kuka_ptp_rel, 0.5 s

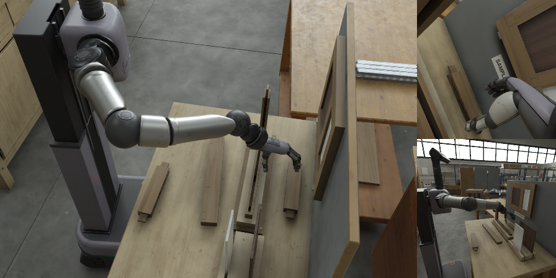R joints 103 64 65 93 53 41 -139, 610 -306 994, 20 -21 -96, 98 12 18, 70, tips 12 -2 104, 18 81 105, 3 80 106, -11 81 102. Torso joints 826. Base. Camera 472 -1095 1969, -6 67 -74, 100 8 -1

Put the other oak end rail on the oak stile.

PTP_REL {A1 -4.56, A2 -10.91, A3 2.08, A4 -21.53, A5 22.20, A6 1.62, A7 -9.08}
GRIP(70.0)
